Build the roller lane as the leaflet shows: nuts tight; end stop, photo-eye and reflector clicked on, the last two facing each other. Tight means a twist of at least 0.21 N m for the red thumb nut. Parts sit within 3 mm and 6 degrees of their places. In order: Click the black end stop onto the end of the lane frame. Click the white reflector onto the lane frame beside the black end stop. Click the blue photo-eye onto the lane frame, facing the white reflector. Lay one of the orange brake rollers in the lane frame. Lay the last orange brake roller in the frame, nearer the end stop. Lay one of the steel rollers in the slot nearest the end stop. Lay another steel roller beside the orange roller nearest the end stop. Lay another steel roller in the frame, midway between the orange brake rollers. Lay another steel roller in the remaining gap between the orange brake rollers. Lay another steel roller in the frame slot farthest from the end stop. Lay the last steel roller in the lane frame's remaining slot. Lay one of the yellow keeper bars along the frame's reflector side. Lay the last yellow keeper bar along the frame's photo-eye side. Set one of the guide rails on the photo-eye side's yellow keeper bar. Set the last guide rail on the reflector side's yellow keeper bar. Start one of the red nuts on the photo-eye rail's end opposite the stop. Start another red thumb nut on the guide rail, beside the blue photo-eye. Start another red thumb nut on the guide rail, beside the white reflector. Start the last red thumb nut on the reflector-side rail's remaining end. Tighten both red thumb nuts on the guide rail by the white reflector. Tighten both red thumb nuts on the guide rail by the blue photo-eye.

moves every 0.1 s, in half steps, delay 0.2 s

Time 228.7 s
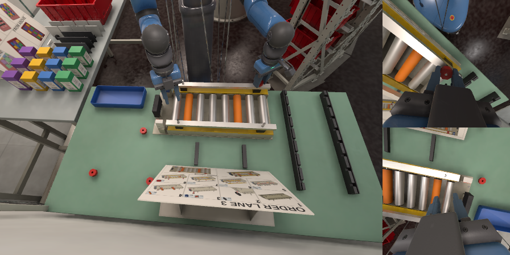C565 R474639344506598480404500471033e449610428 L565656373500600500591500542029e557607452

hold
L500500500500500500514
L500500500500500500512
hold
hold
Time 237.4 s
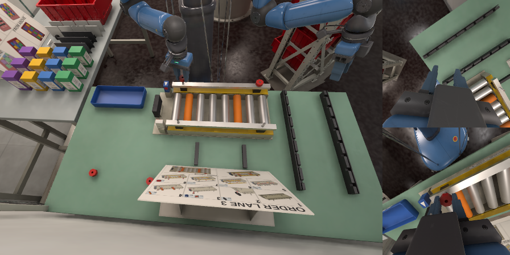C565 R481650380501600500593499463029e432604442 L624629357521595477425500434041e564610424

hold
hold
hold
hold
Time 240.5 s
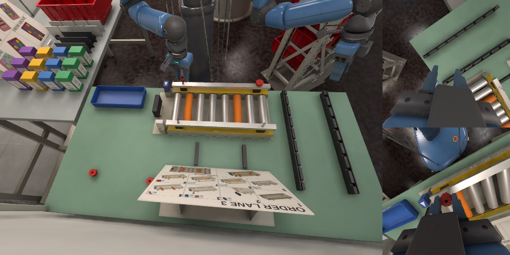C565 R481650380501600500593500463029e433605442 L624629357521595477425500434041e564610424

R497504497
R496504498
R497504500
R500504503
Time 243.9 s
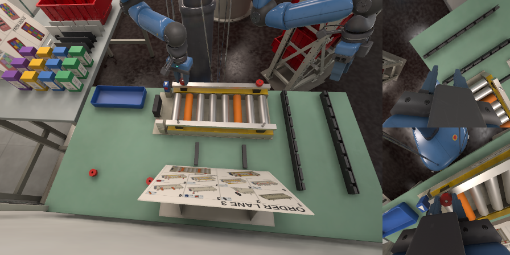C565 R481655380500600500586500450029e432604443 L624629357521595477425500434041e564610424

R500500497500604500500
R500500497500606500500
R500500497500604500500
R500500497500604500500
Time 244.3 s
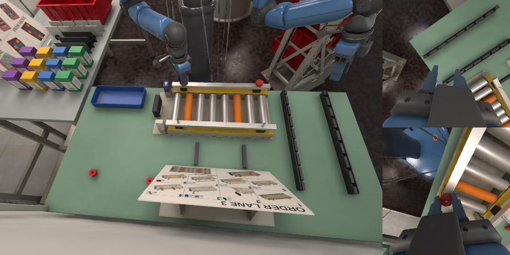C565 R481655380500600500530500405029e432604443 L624629357521595477425500434041e564610424

R500500494500606500500
R500500494500604500500
R500500494500604500500
R497500494500604500500
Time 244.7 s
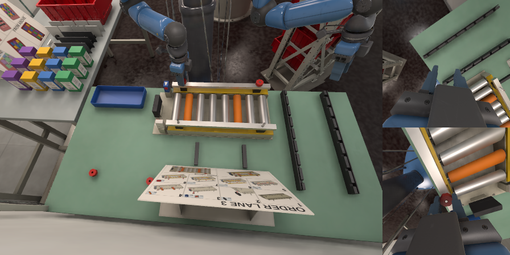C565 R481655380500600500452500412029e432604443 L624629357521595477425500434041e564610424

R497500494500606500500
R497500494500606500500
R497500494499604499500
R497500494499604499500
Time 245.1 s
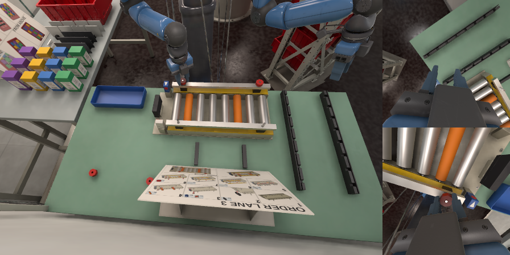C565 R481655380500600500403500474029e432604443 L624629358521595477425500434041e564610424

R495500494500604500500
R495500494500604500500
R495500494500606500500
R494500497499606501500
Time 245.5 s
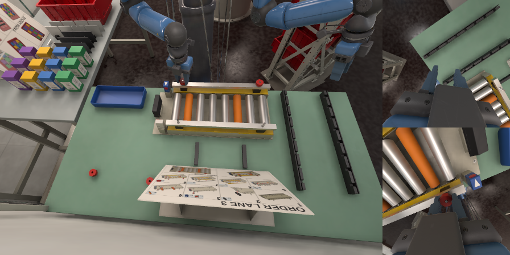C565 R481655380500600500414500552029e432604443 L624629357521595477425500434041e564610424

R494500497499606501500
R494500497500604500500
R494500497500604500500
R494500497499602501500
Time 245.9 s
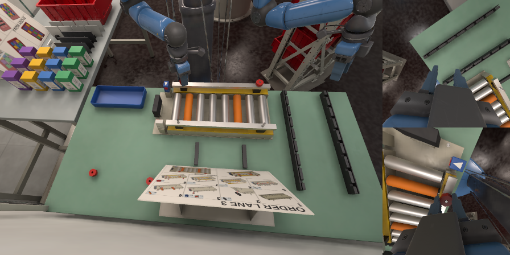C565 R481655380501600500479500598029e432604443 L624629357521595477425500434041e564610424

R496500498500588500500
R494500500500566500500
R494500500501536501500
R494500500501512501500
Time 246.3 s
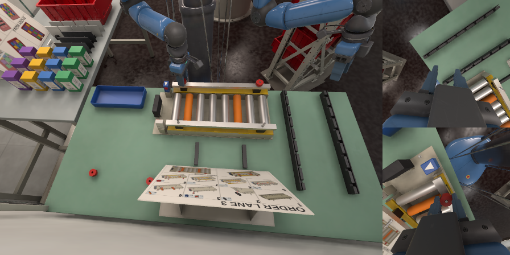C565 R481655380501600500547500588029e432604443 L624629357521595477425500434041e564610424

hold
hold
R497500500500500500515
R500500500500500500512
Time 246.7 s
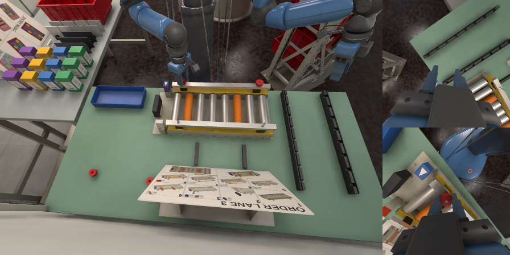C565 R481655380501600500556500583029e432604443 L624629357521595477425500434041e564610424

hold
hold
hold
hold
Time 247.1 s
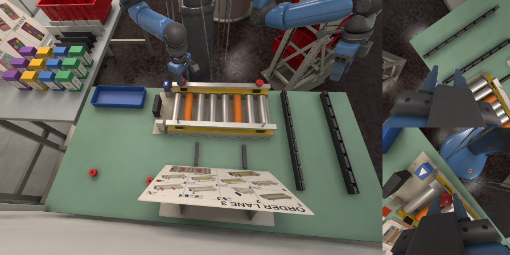C565 R481655380501600500557500582041e432604443 L624629357521595477425500434041e564610424

hold
hold
hold
R500476500
R497450494500494500511
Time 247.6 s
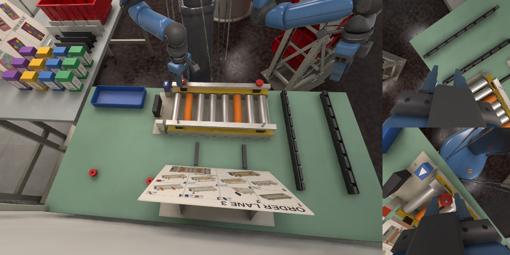C565 R481655380501600500556500583041e432604443 L624629357521595477425500434041e564610424

R489442464496472498500
R478448430492448497500
R472474408489434497500
R468502398486424497500
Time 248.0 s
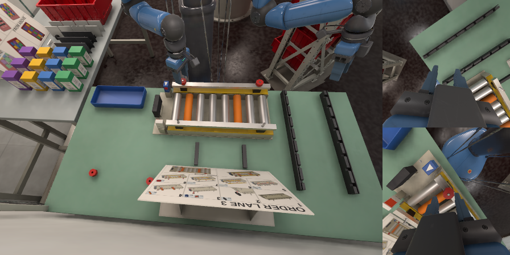C565 R479645374502600498543501590041e439606441 L624629357521595477425500434041e564610424

R464514391483418499500
R463516387480416502500
R460514384477414505500
R460514381476412506500
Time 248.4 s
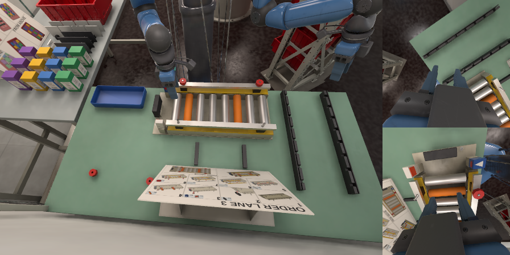C565 R473645351508599490486511598052e449609430 L624629357521595477425500434041e564610424

R460512378474410508500
R460510378474410510500
R463510384473416512500
R464508391473424512500
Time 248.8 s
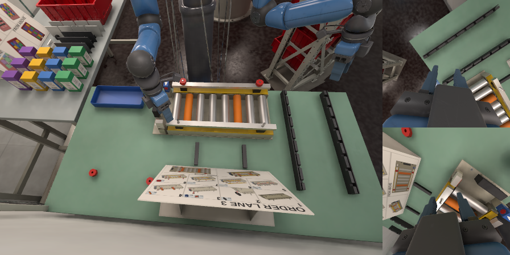C565 R464648325515597480427525564052e452610412 L624629357521595477425500434041e564610424

R471506413477438513500
R481504438483456511500
R491502467488476505500
R498498489496492501500
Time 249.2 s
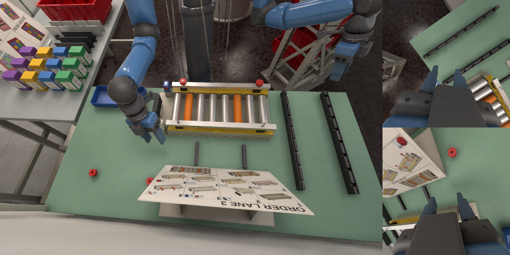C565 R457650303520594472404524514052e450608398 L624629357521595477425500434041e564610424

hold
hold
hold
L500502500
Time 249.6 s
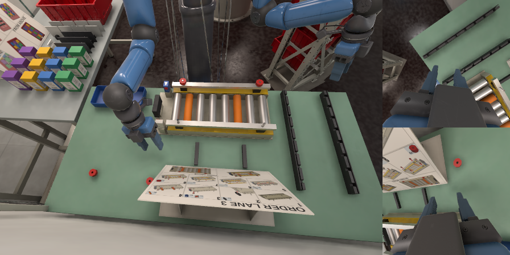C565 R457649301520593470403523506052e450608397 L624629357521595477425500434041e564610424

Re500508500 L500506500e500508500
Re500514497 L500514500e501516499
R500498500e500520494 L500520500e501522499
Re499526493 L500526500e500526500
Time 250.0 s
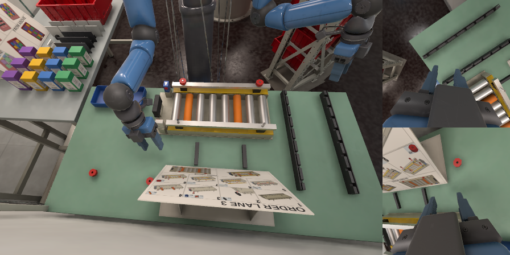C565 R457650301520593470403523506052e450609397 L624631357521595477425500434041e564611424

R500498500e499530493 L500530500e500532500
Re499534490 L500534500e500536500
Re500536489 L500536500e500538500
Re499536487 L500538500e500540500
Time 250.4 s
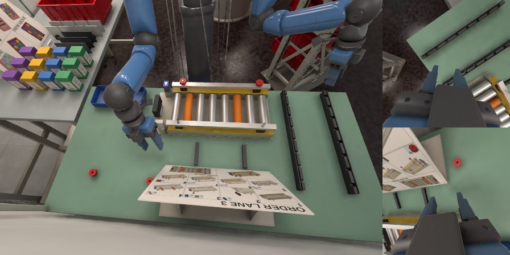C565 R457650301520593470403523506052e450616395 L624638357521595477425500434041e564618424

Re499536487 L500538500e500540500
Re499536487 L500536500e500538500
Re499532487 L500534500e500536500
R500500500e499528487 L500530500e500532500
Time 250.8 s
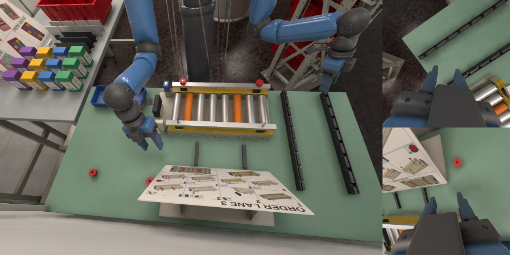C565 R457649301520593470403523506052e450624392 L624647357521595477425500434041e564627424

Re500524489 L499526501e500528500
R500502500e499518490 L499520501e500522500
Re500512494 L500514500e500514500
L500508500e500506500
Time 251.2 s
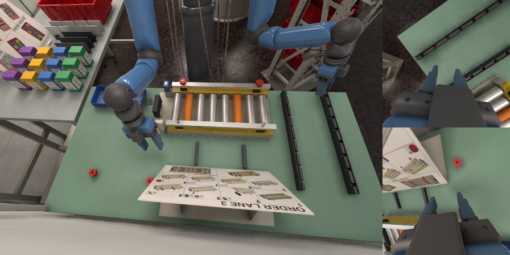C565 R457650301520593470403523506052e450629390 L624652357521595477425500434041e564633424

hold
hold
R499500496499496501500
R491492473493480504500
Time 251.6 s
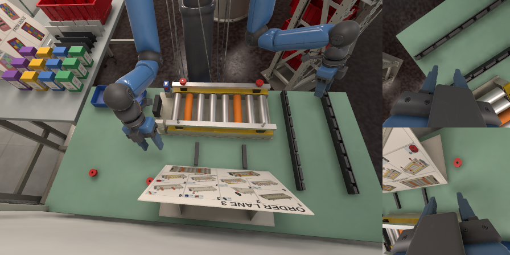C565 R457650300520593470403523506052e450630390 L624653357521595477425500434041e564634424

R482486446487462509500
R471486413477438516500
R463496390468424522500
R469534408471438519500
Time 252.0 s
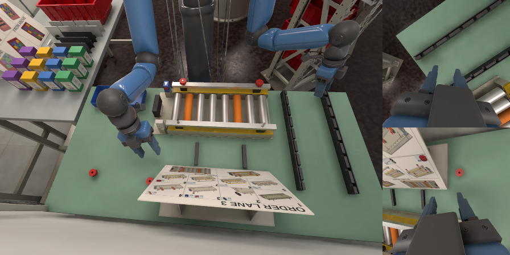C565 R453647289523591467404515475052e448627380 L624653357521595477425500434041e564634424

R479576443481460512500
R490586474490482507500
R497576494
R501552504499500501500
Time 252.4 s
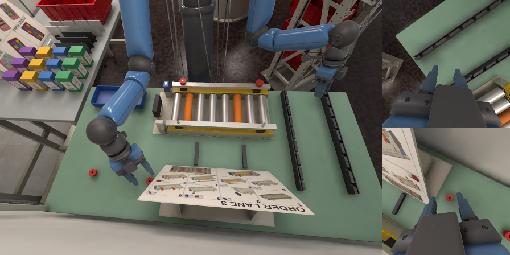C565 R448660274527589462418500443052e445623374 L623654357521595477425500434041e564634424

R500526503
R500510500
hold
hold
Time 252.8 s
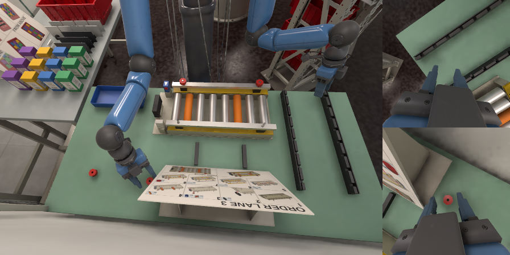C565 R448668274526588461418500443052e445624375 L624654357521595477425500434041e564634424

hold
R499526501500502500500
R499552501499504499500
R499558501499504499500
R499548501500502500500
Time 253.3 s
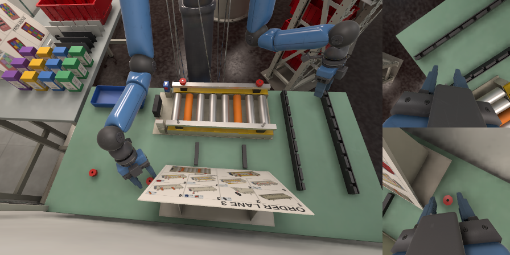C565 R448672274526588461417500444052e445624376 L624654357521595477425500434041e564634424

R499526501
hold
hold
hold
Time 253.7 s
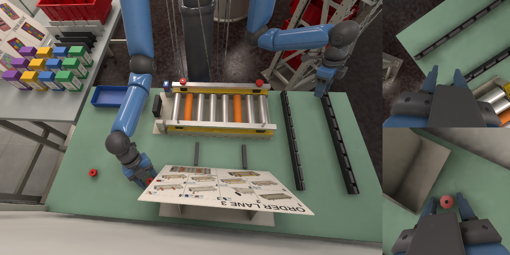C565 R448680274526588461416500445052e445625376 L624654357521595477425500434041e564634424

hold
R500500500500500500467
hold
hold
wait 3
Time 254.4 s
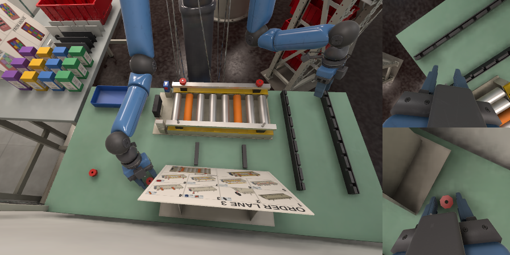C565 R448680274526588461416500445033e445625377 L624654357521595477425500434041e564634424

hold
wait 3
R500472500
R501440501
R505410512501504501500
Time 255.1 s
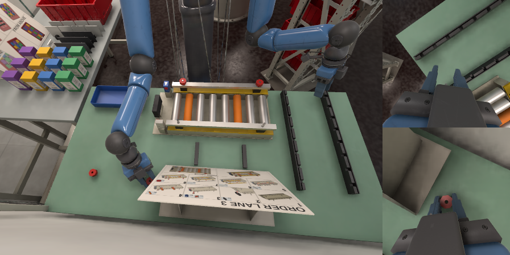C565 R448678274526588460416500445029e445625377 L624654357521595477425500434041e564634424

R513396526503510503500
R532418561504522504500 L501498501
R552450594504532507500
R560462611503538506500
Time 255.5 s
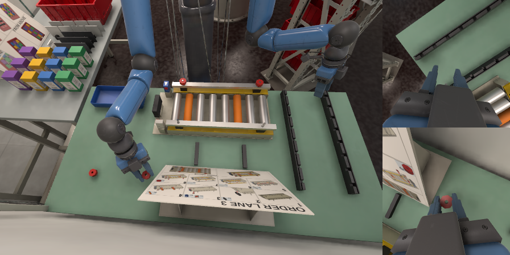C565 R453657284518590459410498456029e448627382 L624653357521595477425500434041e564634424

R561464613500540503500
R561460610499538501500
R560452608499536499500
R559448604497536494500
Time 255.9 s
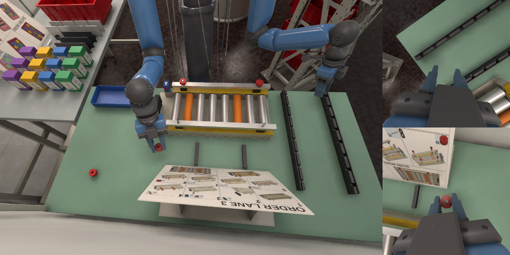C565 R464649306504589456402495481029e454633403 L624653357521595477425500434041e564634424

R556452598496534493500
R541488574497524494500 L500500500
R525526545499514496500
R513530520500506497500
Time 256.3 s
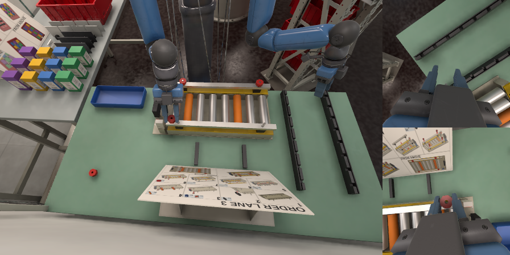C565 R475641326497588453400499505029e453635415 L624653357521595477425500434041e564634424

R503518506
R500510500
hold
hold
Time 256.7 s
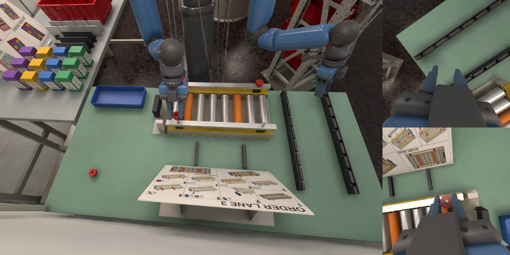C565 R477646329496588453400500508029e451635420 L624653357521595477425500434041e564634424

hold
hold
hold
R500504500
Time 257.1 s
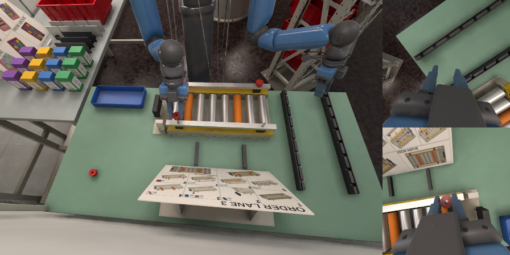C565 R477646329496588453400500507029e451635420 L624653357521595477425500434041e564634424

R501510501
R501512501
R501510501
R500508500
R500508500
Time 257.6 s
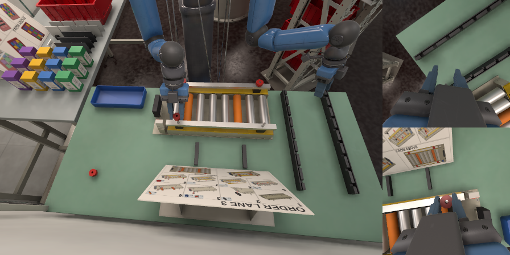C565 R477648329496588453400500507029e450634421 L624653357521595477425500434041e564634424

R500510500
R500512500
R499510501
R499510501
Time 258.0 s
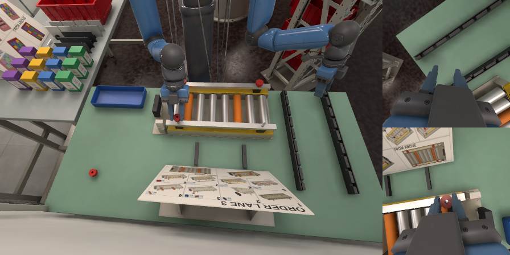C565 R477650329496588453400500507029e450634422 L624653357521595477425500434041e564634424

R501510501
R501510501
R499510501
R499510501
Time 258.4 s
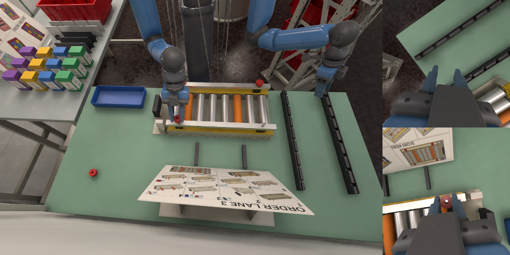C565 R477653329496588453400500507029e449634423 L624653357521595477425500434041e564634424

R501510501
R501510501
R500508503
hold
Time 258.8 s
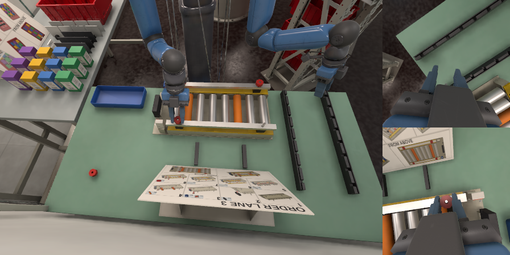C565 R477655329496588453400500508029e449634424 L624653357521595477425500434041e564634424

hold
R499502501500500500514
R499500501500500500512
hold
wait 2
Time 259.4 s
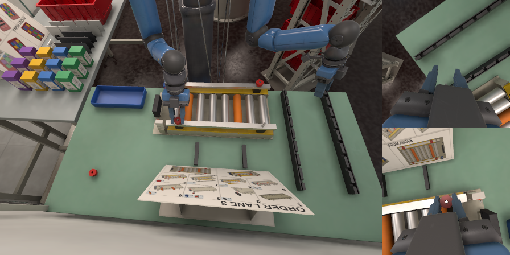C565 R477655329496588453400500508041e449634424 L624654357521595477425500434041e564634424

hold
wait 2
R500472500
R494448497500500500511
R460450480507496502500
